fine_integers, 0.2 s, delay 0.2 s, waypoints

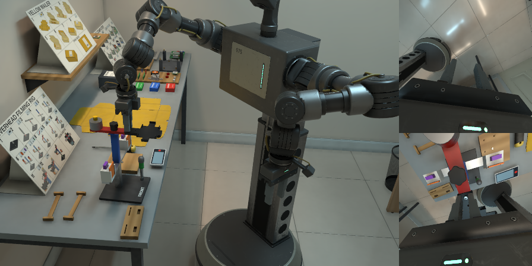R 614 -87 290, 0 0 -100, -71 -71 0, 15. L 419 461 257, 0 0 -100, 100 4 0, 42. Base. Camera 1160 1068 1002, -52 -69 -50, -81 58 4
61377,-8672,29015,29011,-12039,22,1488,41943,46114,25720,21746,22645,-49,4180,0,0,0

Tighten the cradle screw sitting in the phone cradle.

61438,-8679,28947,31227,3398,1,1488,41961,46083,25701,21749,22648,-49,4180,-2,0,-2
